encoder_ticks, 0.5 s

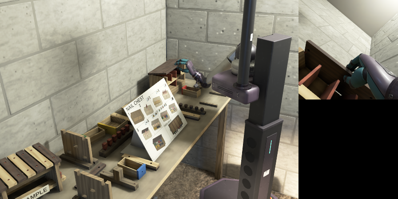R joints 48 102 44 76 -96 -86 -9, 639 12 201, 85 52 4, -12 12 99, 8, tips 14 32 124, 21 55 125, 4 54 125, -12 52 121, -28 52 109. Torso joints 822. Base. Camera -1007 1295 930, 76 -49 -43, -55 -83 -3
2598,3210,2545,2917,952,1067,1942,8,14,32,124,21,55,125,4,54,125,-12,52,121,-28,52,109,822,0,0,2048

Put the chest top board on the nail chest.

2613,3167,2518,2969,986,1148,1945,0,11,47,119,20,45,121,4,53,124,-12,50,120,-28,51,109,822,0,0,2048
